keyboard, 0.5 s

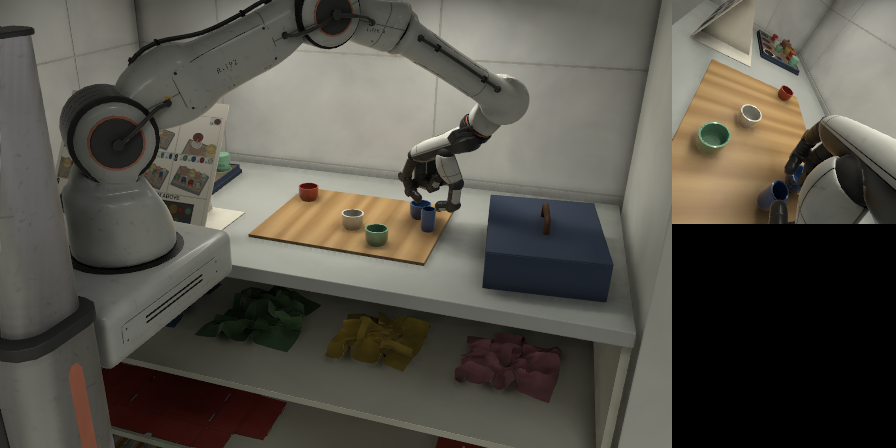R 199 518 1285, -2 100 3, -67 -3 74, 23, tips 24 35 155, 24 98 157, 9 62 106, -14 57 94, -30 55 85. Base. Camera 580, 0 40 92, 100 0 0

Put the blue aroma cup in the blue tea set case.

> d2 f21 w2 x10 thumb 0 6 0 index 1 -8 0
